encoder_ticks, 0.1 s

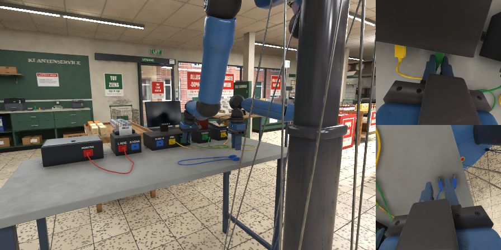R joints -41 -14 117 0 -103 146, 281 -41 58, 0 0 -100, -96 27 0, 28. L joints -18 18 75 -6 -74 18, 601 74 43, 33 0 -94, 0 -100 0, 16. Torso joints 803. Base. Camera -467 648 320, 87 -48 -15, -48 -87 -1
1582,1889,3378,2048,875,3713,28,1848,2257,2897,1979,1201,2258,16,803,0,0,2048

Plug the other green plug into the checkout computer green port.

1582,1889,3373,2048,879,3714,28,1847,2258,2893,1975,1206,2259,0,803,0,0,2048
